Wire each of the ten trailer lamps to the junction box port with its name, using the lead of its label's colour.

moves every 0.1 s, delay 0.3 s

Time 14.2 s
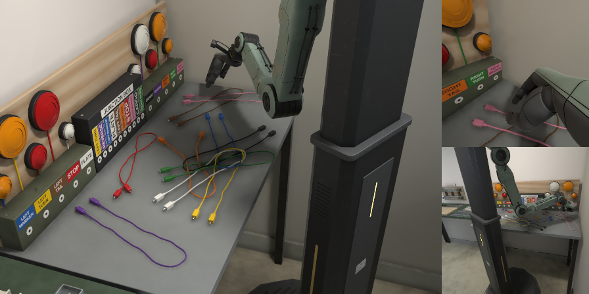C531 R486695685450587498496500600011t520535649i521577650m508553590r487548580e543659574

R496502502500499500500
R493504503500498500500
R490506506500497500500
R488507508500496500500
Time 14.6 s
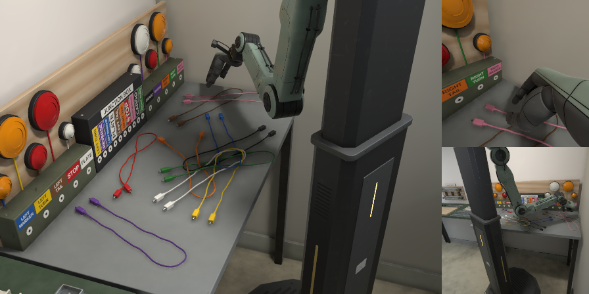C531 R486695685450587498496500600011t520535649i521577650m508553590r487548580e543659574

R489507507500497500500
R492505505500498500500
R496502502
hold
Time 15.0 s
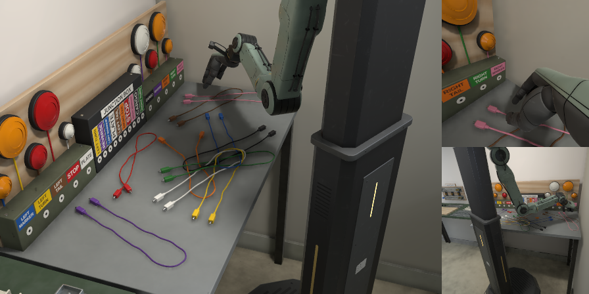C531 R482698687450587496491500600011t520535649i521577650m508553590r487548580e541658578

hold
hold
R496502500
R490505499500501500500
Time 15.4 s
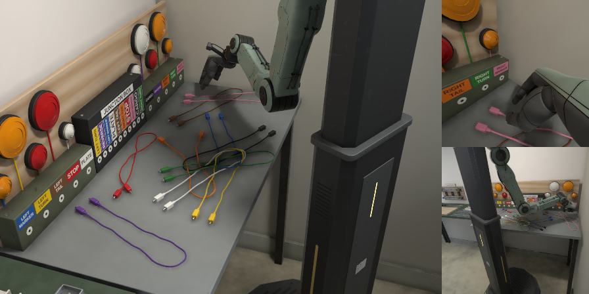C531 R480699689450587495489500599011t520535649i521577650m508553590r487548580e540657580

R483509497500503500500
R478512496500504500500
R478513496500504500500
R483512497500503500500
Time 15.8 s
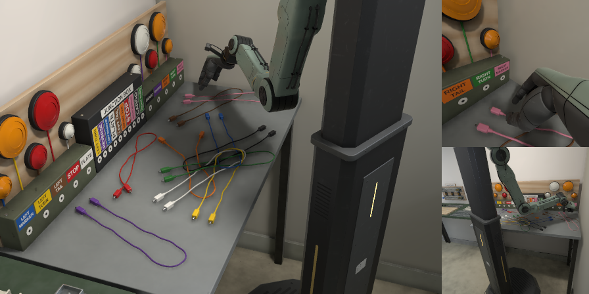C531 R478700688450587495490500599011t520535649i521577650m508553590r487548580e540657580

R490511498
R496510499
R499510500
R499509500
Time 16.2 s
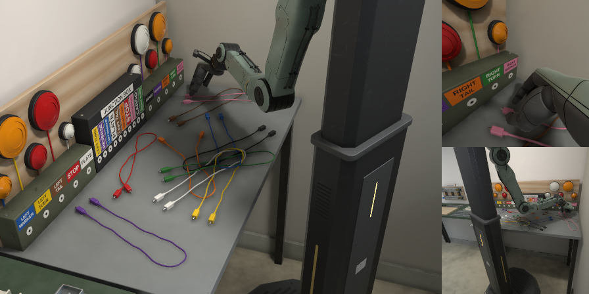C531 R469706687450587497495500600011t520535649i521577650m508553590r487548580e537657580

R500505500
hold
Rt499500500
Rt498500500
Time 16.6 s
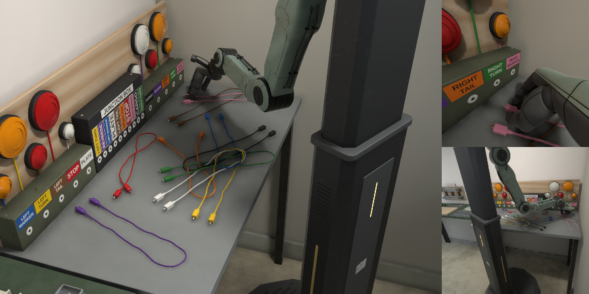C531 R468709687450587498495500600011t520535649i521577650m508553590r487548580e536656580

Rt498501500i500499500
R500501499t498504500i500495500
R500499499
Rt499504500i501495500
R500500500t500504500i501495500
Rt500504500i501495500
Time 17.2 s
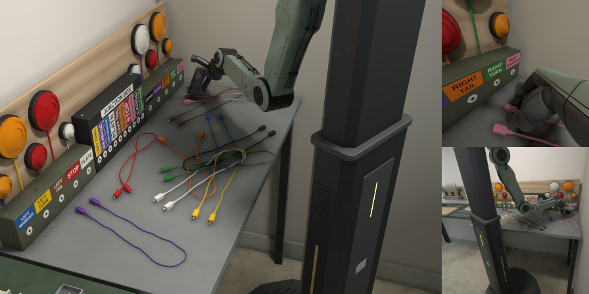C531 R468709687450587497495500600009t521536649i521575650m508553590r487548580e536656580

R500501500t500502500i500497500
Rt500506498i500494498m500500499r500500499
Rt501512496i502488495m500499496r500500496
R500498500t501514495i502486494
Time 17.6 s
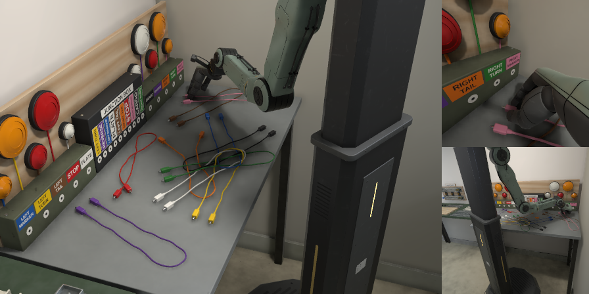C531 R468709687450587497495500600002t520540649i522570651m508553590r487548580e536656580

R500493500t500508498i501493498m500500496r500500496
R500487500t501507498i501494498m500500496r500500497
R500484500m500500496r500500497
R500486500m500500496r500501497
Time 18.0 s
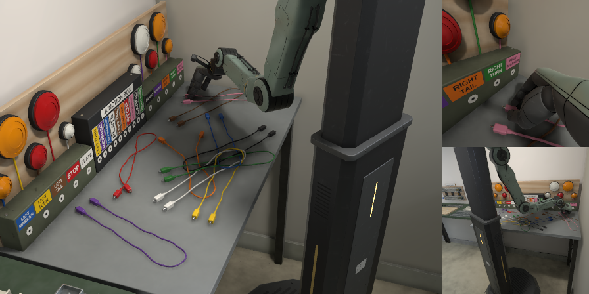C531 R468709687450587497495500600000t519541648i522568650m508552586r487548576e536656580

R499490501m500500496r500501497
R499495501
Rm500500496r500501497
hold
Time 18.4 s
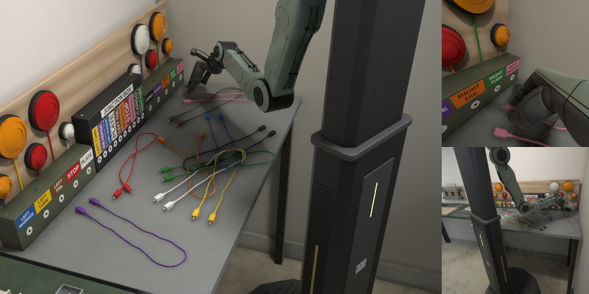C531 R468703687450587498495500600001t519541648i522569650m508552581r487549572e536657580

hold
R500497502500502500500i501493498m500502499r500501498
R500494506500504500500
R499490512500507500500
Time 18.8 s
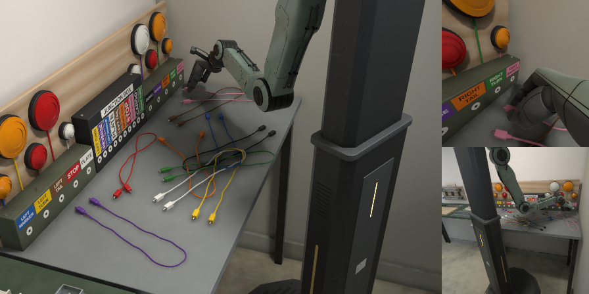C531 R468702687450587498495500600001t519541648i522569650m508552577r486550569e536656580

R499488517500509500500
R498488521500512500500
R498491523501514500500
R498498524501514499500t501508498i501491497r500501500
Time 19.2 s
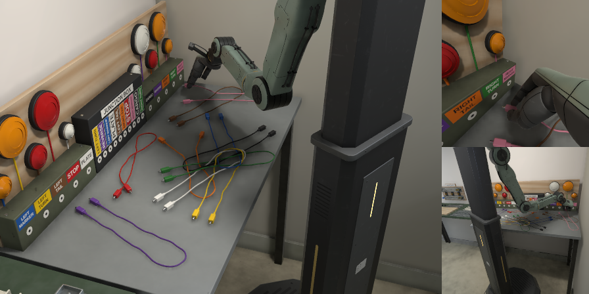C531 R468699691450586502503500600002t519541648i522569650m508554576r486551567e535656581

R498505523500513499500
R498508521500512500500t501509497i502490496
R499510517501510500500t501511497i502488496
R499508512501507500500t501513496i502487496
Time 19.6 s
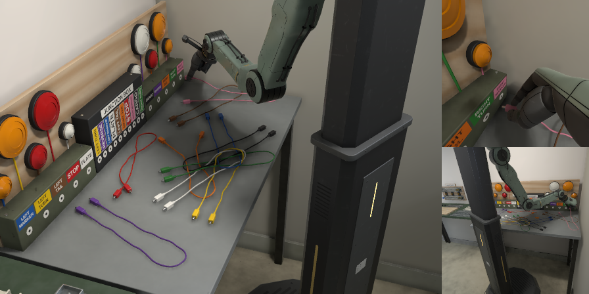C531 R467697702451587512523500597002t519541648i522569650m508554576r486552567e531653587

R499505507500505500500t502515495i502485495
Rt502513496i502487495
Rt501508498i501493497m500500499
R500500500t501506498i501493498
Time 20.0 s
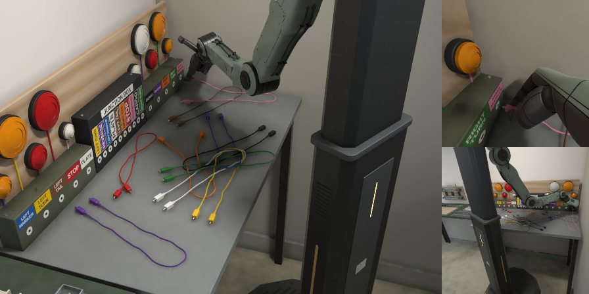C531 R467700709453586518536500593001t519541648i522569650m508554576r486552567e527650592

Ri501493498
hold
R498500501500499499500
R495500502500497499500
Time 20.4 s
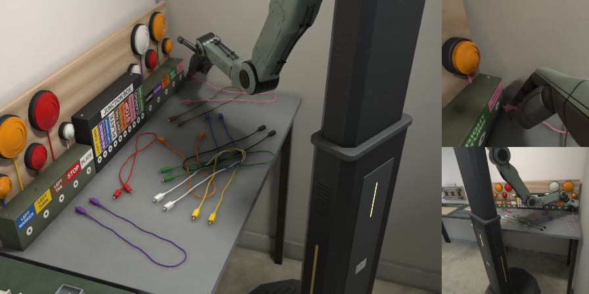C531 R467701709453586519537500593002t519541648i522569650m508554575r486552567e526649593

R494500503500497500500
R494501503500498501500
R495501501
R495500500
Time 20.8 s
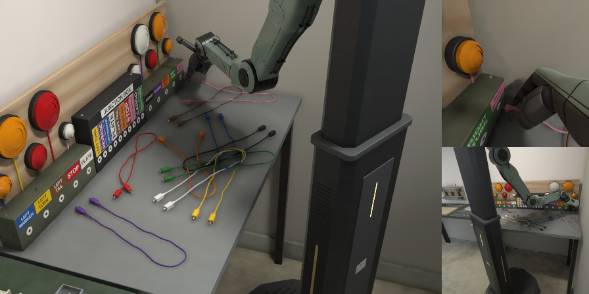C531 R466701710454587517535500594002t519541648i522569650m508554575r486552567e526648594

R496500500
R496500500
R496500501t502509498i501491497m500500501
R496500501t503510497i502489496
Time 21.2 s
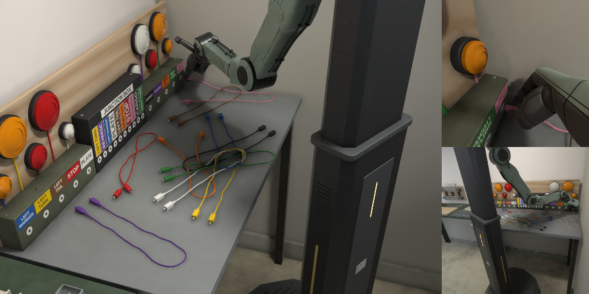C531 R464701711453587517533500594002t519541648i522569650m508554575r486552567e525647596

R496501500t503512497i502487496
Rt504514496i503485495
Rt504515495i503484494
Rt504515495i503482493
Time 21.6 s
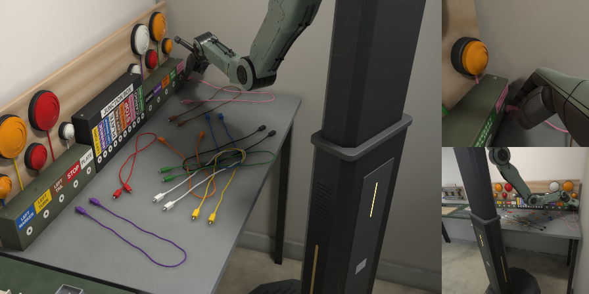C531 R463701711453587517534500594001t518541648i522569650m508554576r486552567e524647596

Rt504517494i503480492
Rt504518494
R496500499t504519494i504479492
hold
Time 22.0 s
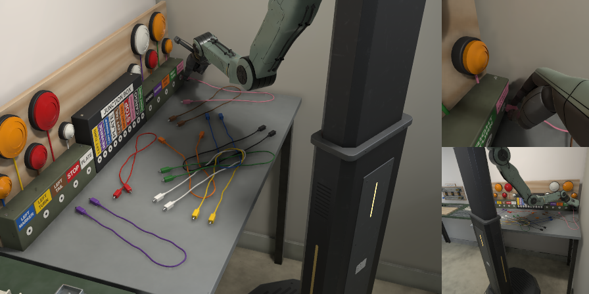C531 R463701711453587517534500594000t519542648i522569650m508554576r486552567e524647596

R495501499
R494501499
R493500499
R492501499
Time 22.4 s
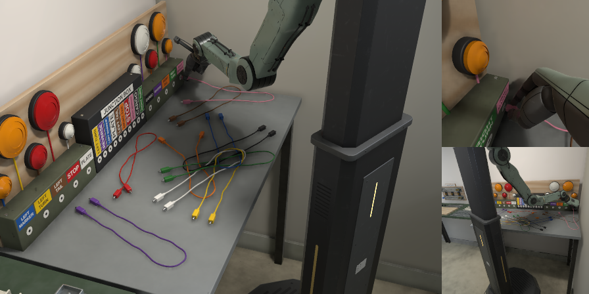C531 R463701711453587517534500594000t519543648i523569650m508554576r486552567e524647596

R491501499
R491501499
R491502499500499500500
R491502499
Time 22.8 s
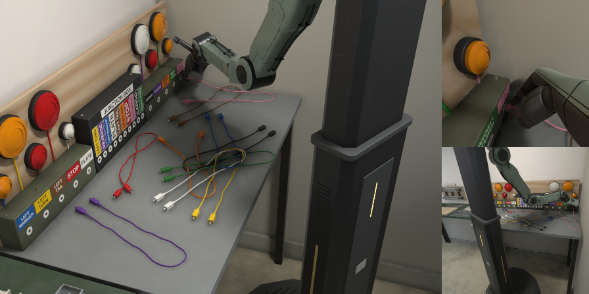C531 R462701711453587517534500594000t519543648i523570650m508554576r486552567e524647596

R490501499
Rt506517494
R493502499
hold
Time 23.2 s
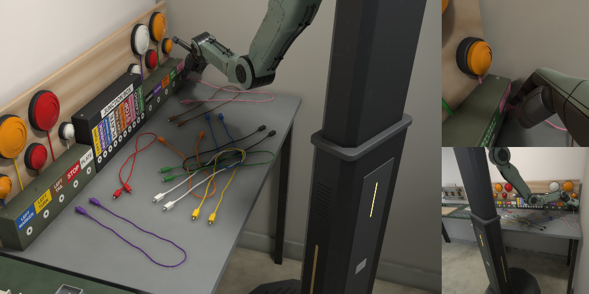C531 R462701711454587517534500594000t519543648i523570650m508554576r486552567e523646597

hold
R498501499t505515495i502480492
R502500499t503511497i501486495
R502500499t501504499i501495499
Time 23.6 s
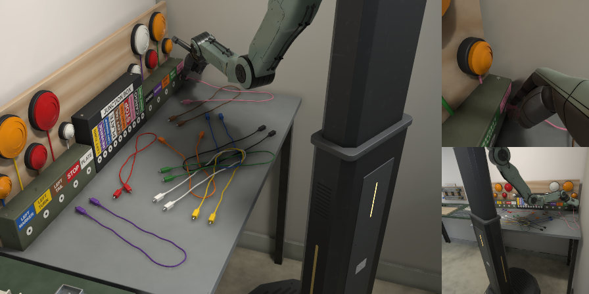C531 R462701711454587517534500594000t519543648i523570650m508554576r486552567e523646597

Rt499501499i501501500
R501499499t499500499
R501497500i501500500
R502495501t499499500i500500499
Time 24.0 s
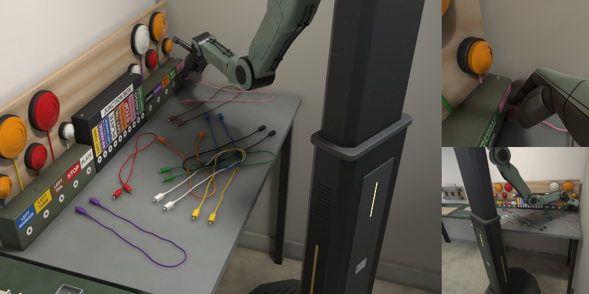C531 R462701711453587517533500594001t520542648i522570650m508554576r486552567e524647596

R503493500i500501500
R504492499t500499500
R504491498t500498500i499504500m500500502r500499503
R509489495t500496501i499504500m500498508r500499506
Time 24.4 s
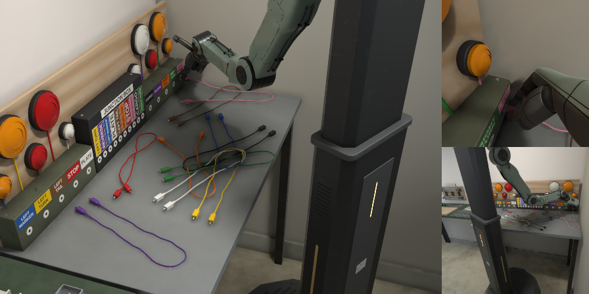C531 R462700711453587517533500594003t520540648i523571650m508554576r486552567e524647596

R515486493500498499500i499504500m500499505r500499506
R517486489500495498500t500497501i499502500m500499508r500499507
R515488486499493497500m500500506r500499505
R508493484498490495500m500500506r500498505
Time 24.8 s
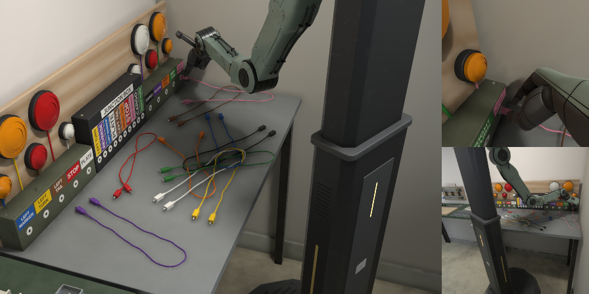C531 R466695709453587517533500594008t519538648i522576650m508553581r487551571e526648594

R500497482499487494500
R496500481499485493500r500499502
R495501481499485493500m499500501
R495501481499485493500
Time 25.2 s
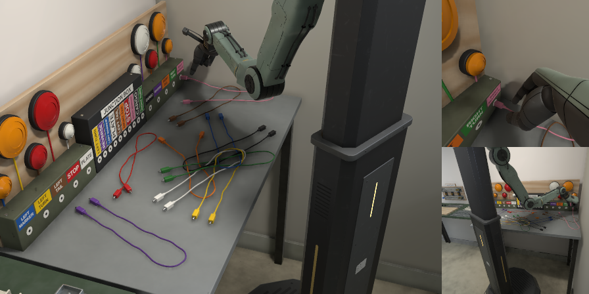C531 R471691702457590510521499598010t519536649i521577650m508553588r487549578e530652590

R495502480500484493500m500500501
R495501480500484493500
R495501480500485493500
R495501480501485493500
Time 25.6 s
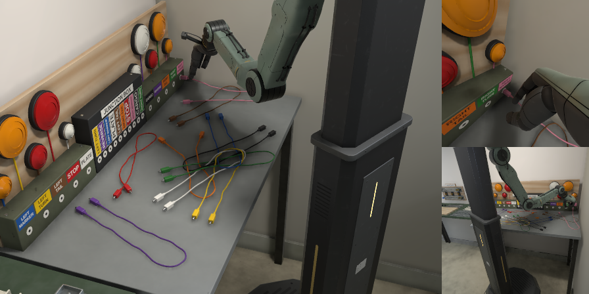C531 R469691694466594500498499600010t519535649i521577650m508553589r487548580e531653587

R495501480502485494500
R495501480502485494500
R495501479502485494500
R494501479502485493500
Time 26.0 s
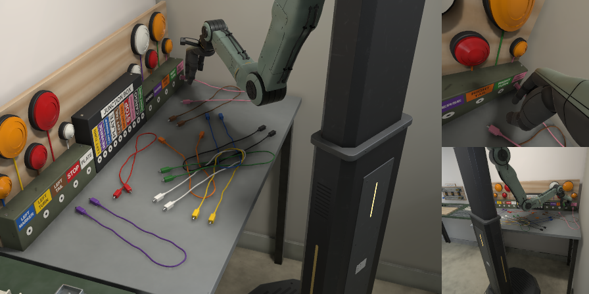C531 R467692684477597495475499597010t519535649i521577650m508553590r487548580e531654585

R495501480503485493500
R495501480503485494500
R495501479503485495500
R495501479504485495500
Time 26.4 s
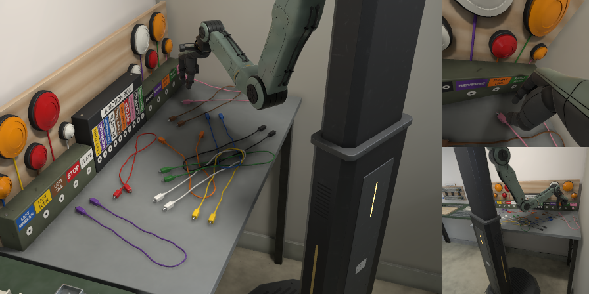C531 R465693675489599494453500588010t519535649i521577650m508553590r487548580e531655582

R496502478504484495500
R495501478504484495500
R495501479505485495500
R495502478505485496500
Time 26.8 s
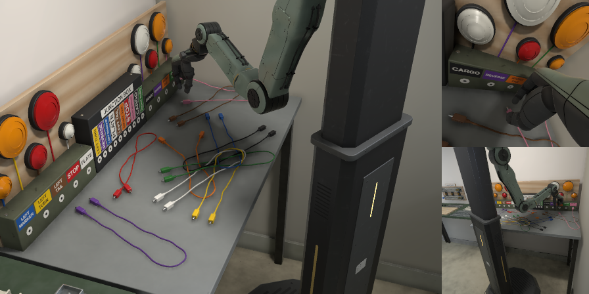C531 R463693666498600499434500575010t519535649i521577650m508553590r487548580e532656578

R496502478505485496500
R496501478506485497500
R496501478506485497500
R497501478506485497500
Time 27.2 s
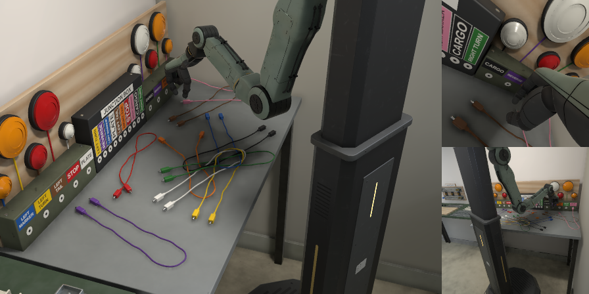C531 R460694657505600507418500557010t519535649i521577650m508553590r487548580e533658573

R496502478506485497500
R496502479506485498500
R497502478506485498500
R497502478506485499500
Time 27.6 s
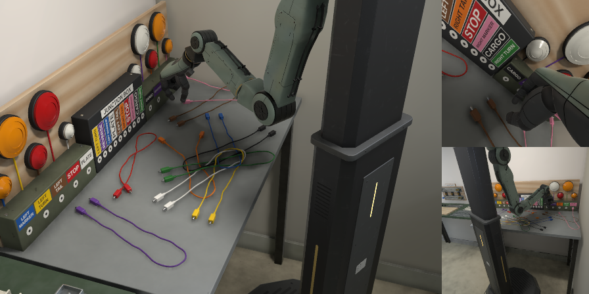C531 R459694648507598518407500537010t519535649i521577650m508553590r487548580e536660567

R497502478506485499500
R497501479507485500500
R497502478507485500500
R498502478506485500500
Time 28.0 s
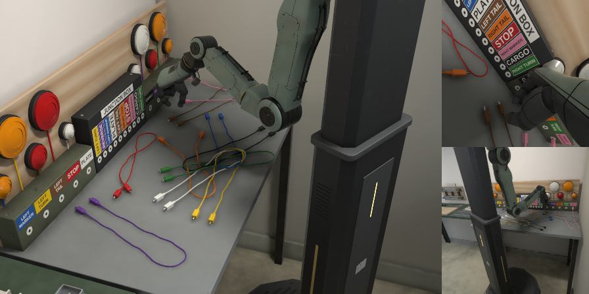C531 R457695639505595530401500515010t519535649i521577650m508553590r487548580e539661561

R498502479506485501500
R498502479506485501500
R497502478506485502500
R497503479506485502500
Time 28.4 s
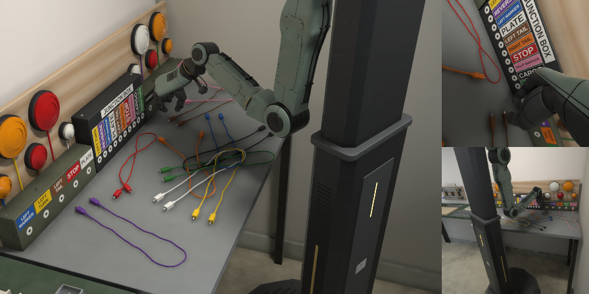C531 R455695630497592540400501492010t519535649i521577650m508553590r487548580e544662555

R498503479507484502500
R498503479506484503500
R499504479506485503500
R499504480506485503500
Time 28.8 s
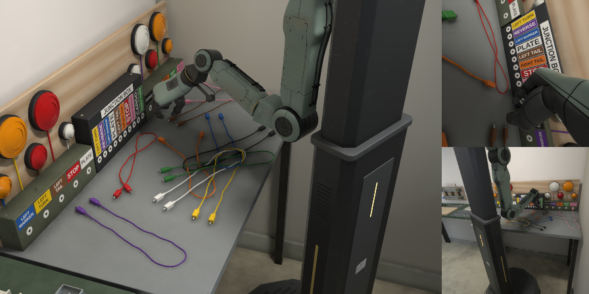C531 R453696621485587547405501469010t519535649i521577650m508553590r487548580e549662550

R498504480505485504500
R498503482504487504500
R499503485504489503500
R499502489503491502500
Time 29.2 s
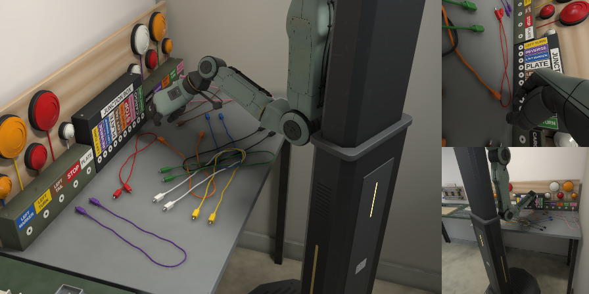C531 R451697612470581550415501448010t519535649i521577650m508553590r487548580e554662545

R499502493501495502500
R500501497500498501500
hold
hold
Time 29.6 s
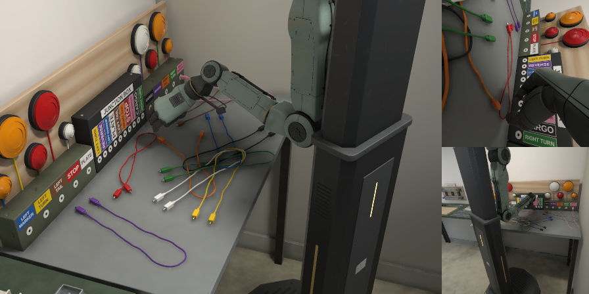C531 R450698606459577549424501435010t519535649i521577650m508553590r487548580e556662543

hold
R500505500500499500500
R501510500500497500500
R502516500500496500500
R502519499499496500500
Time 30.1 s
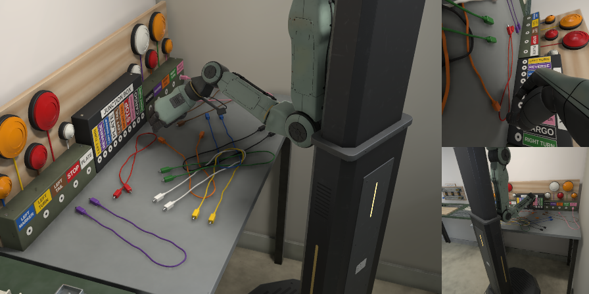C531 R450698605458577549424501434010t519535649i521577650m508553590r487548580e557662542

R501518499499497500500
R500514500
R500510500
R500507500
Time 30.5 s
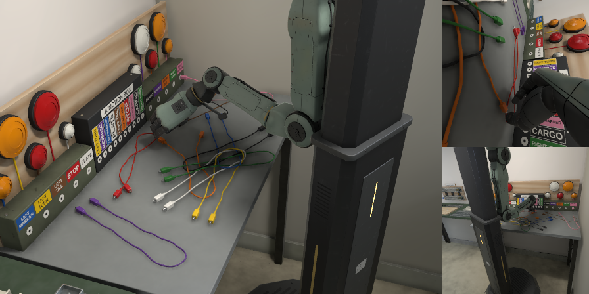C531 R450705605456577546428500431010t519535649i521577650m508553590r487548580e556662542

R500504500
hold
hold
R500500500t500504500i500497500
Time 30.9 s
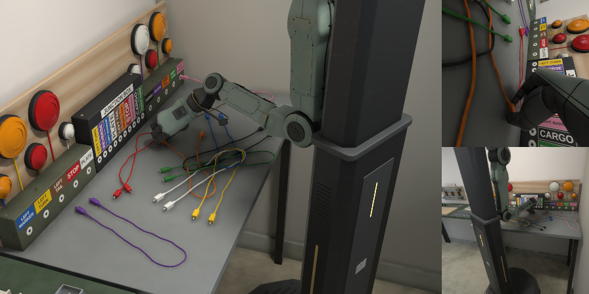C531 R450710605455577545429500430010t519535649i521577650m508553590r487548580e556662543

R500499500t500506500i500495500
Ri501495500
Rt500505500i501494500
Rt500505500i501495500
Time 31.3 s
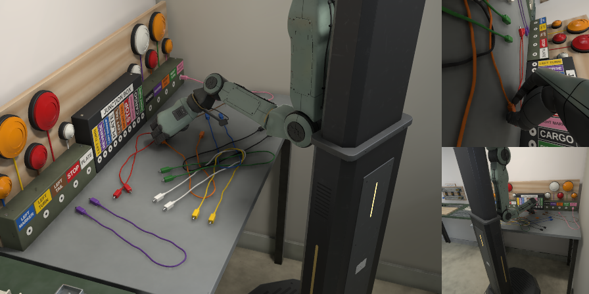C531 R450710605455577545429500430008t519537649i521576650m508553590r487548580e556662543

Rt500501499i500498499
Rt501507497i501493497m500500498r500500499
R501501500t501513495i502487495m500499496r500500496
R502500498t501510497i501491497
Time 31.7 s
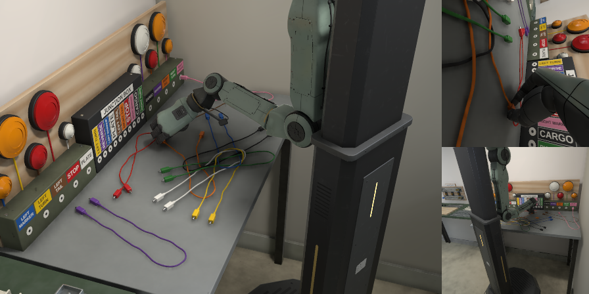C531 R450709605455577545429500430001t519542649i521572651m508553590r487548580e556662543

R505498496t501507498i501493498m500500496r500500496
R508495493m500500496r500500497
R510492490m500500496r500500497
R508486492m500500496r500501497
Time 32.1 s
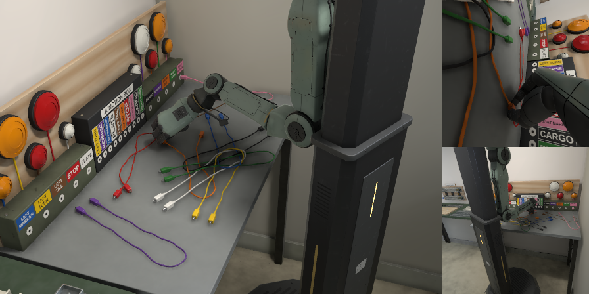C531 R451709604455577545429500430000t519543648i521571650m508552586r487548576e556662542

R506482495
R503484498m500500496r500501497
R501490499
R500495500m500500497r500501497
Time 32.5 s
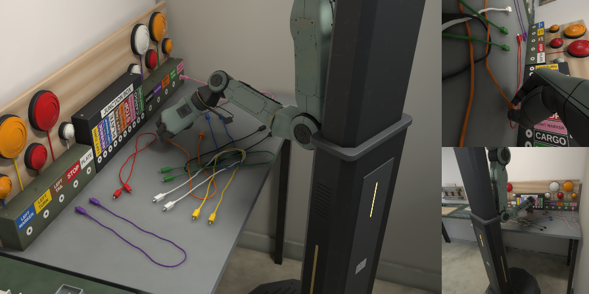C531 R454705600455577545429500430000t519542648i521571650m508552581r487549572e560661539

hold
Rt502507498m500501498r500501498
hold
R499500500500499500500
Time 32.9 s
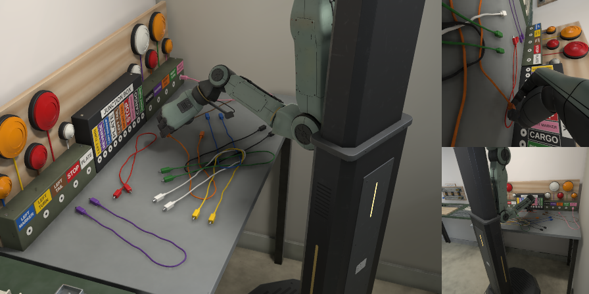C531 R455701600455577545429500430000t519542648i521571650m508552577r487550569e560661538

R496498500500497500500
R492495500500495500500
R484492500500492500500
R478491500500488500500
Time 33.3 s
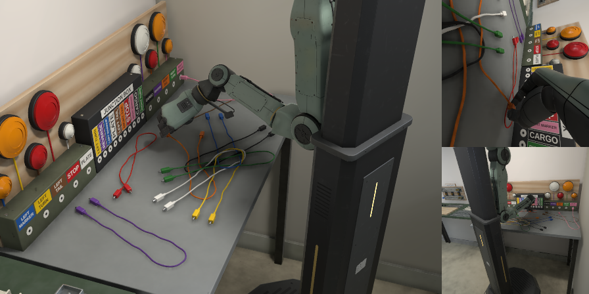C531 R455701600455577545430500429001t519542648i521571650m508553576r487551567e560661538

R473492500500484500500t501509498i501492498m500501500r500501500
R470494500500482500500t501511497i501490497
R471498500500482500500t502512496i502488496
R475503499500484500500t502514496i502486495
